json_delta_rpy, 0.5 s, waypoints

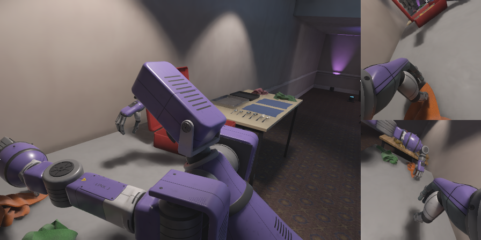R 558 -285 184, 4 8 -100, 53 84 9, 37, tips 15 21 124, 21 72 125, 4 73 126, -12 72 122. L 691 56 28, 0 0 -100, -8 100 0, 33, tips 15 -23 124, 21 -70 126, 4 -70 126, -12 -71 121. Base. Camera -57 602 604, 37 -88 -31, -91 -41 9

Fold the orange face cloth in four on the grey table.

{"right": {"position": {"x": 0.0, "y": 0.0, "z": -0.2}, "thumb": {"thumb_x": -0.1, "thumb_y": -0.1, "thumb_z": -0.1}, "middle": {"middle_x": 0.0, "middle_y": -0.1, "middle_z": 0.0}, "ring": {"ring_x": 0.0, "ring_y": -0.6, "ring_z": 0.0}}, "left": {"position": {"x": -0.1, "y": 0.0, "z": -14.3}, "thumb": {"thumb_x": -0.1, "thumb_y": -0.2, "thumb_z": 0.0}, "index": {"index_x": 0.0, "index_y": -0.3, "index_z": 0.0}, "middle": {"middle_x": 0.0, "middle_y": 0.1, "middle_z": 0.0}, "ring": {"ring_x": 0.0, "ring_y": 0.1, "ring_z": 0.0}}, "base": {"forward": 0.1, "left": -0.1, "turn_left": 0.0}}
